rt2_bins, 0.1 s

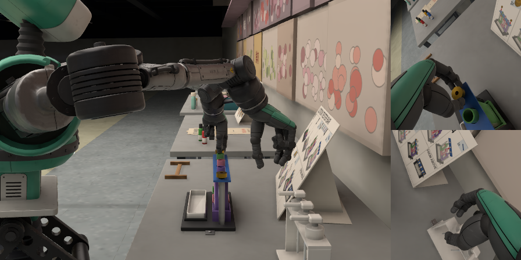R 518 -262 1065, 0 0 -100, 98 21 0, 38, tips 15 20 125, 24 74 125, 7 74 126, -10 40 66, -22 40 59. L 553 130 1005, -1 0 -100, -45 -89 0, 20, tips 14 -29 124, 23 -63 125, 6 -65 124, -10 -43 56, -22 -42 51. Base. Camera 83 -1092 1297, 30 94 -17, 95 -31 -1

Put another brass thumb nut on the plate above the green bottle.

0 128 128 128 128 128 128 154 128 128 128 128 128 128 128 128 128 128 128 128 128 128 128 127 127 128 129 128 88 242 128 127 128 128 128 128 128 128 128 128 128 128 128 128 128 128 128 128
